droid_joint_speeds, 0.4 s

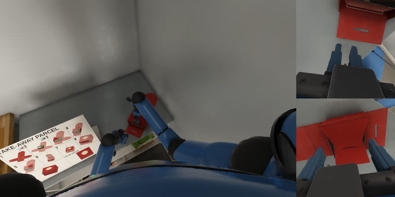R joints -28 13 86 0 -99 150, 467 -7 951, 1 0 -100, -85 53 -1, 94. L joints -15 -23 110 8 -63 -19, 363 113 900, 36 -23 -90, -53 -85 0, 20. Torso joints 841. Base. Camera 98 -9 1753, 53 -7 -85, -14 -99 0

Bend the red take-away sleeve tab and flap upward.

[0.15, -0.13, 0.17, 0.00, -0.04, 0.04, 0.00, -0.18, 0.09, -0.06, -0.01, -0.03, 0.01, 0.79, 0.000, 0.007, -0.009, 0.181]
